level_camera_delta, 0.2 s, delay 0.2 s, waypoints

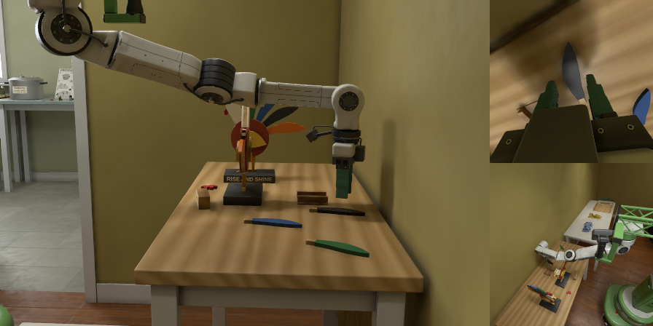R 246 318 1282, 0 100 0, -33 0 -94, 46. Base. Camera 1175, 0 19 98, 100 0 0

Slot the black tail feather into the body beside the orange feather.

R500544501500500500500 B500500500
